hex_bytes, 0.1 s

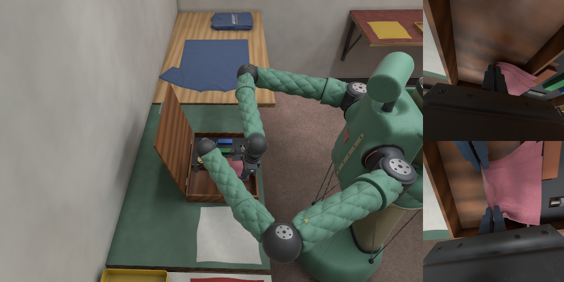R 114 1134 909, -22 98 -1, -5 -1 100, 5. L 20 1136 902, 33 94 2, -5 -1 100, 4. Base. Camera 1189, -2 70 71, 100 3 0

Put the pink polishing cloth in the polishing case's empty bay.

7FD751858800800800F6F83074A84E800800800F79800800800
